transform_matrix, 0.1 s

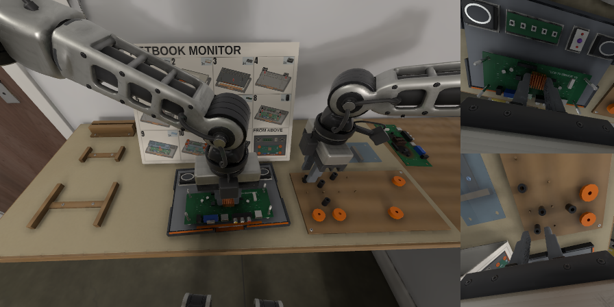R 403 -170 898, 0 0 -100, -99 -10 0, 26. L 321 24 894, 0 0 -100, 15 -99 0, 25. Base. Head 4 47. Camera 119 5 1256, 68 4 -73, 7 -100 0
right matrix: 0.105 -0.994 0.003 0.403 -0.994 -0.105 0.003 -0.170 -0.003 -0.003 -1.000 0.898; gripper: 0.026
left matrix: 0.989 0.148 0.003 0.321 0.148 -0.989 -0.002 0.024 0.003 0.003 -1.000 0.894; gripper: 0.025
base: 0.000 0.000 0.000
head: 0.066 0.821

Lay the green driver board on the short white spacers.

left matrix: 0.989 0.148 0.004 0.321 0.148 -0.989 0.000 0.024 0.003 0.001 -1.000 0.894; gripper: 0.017
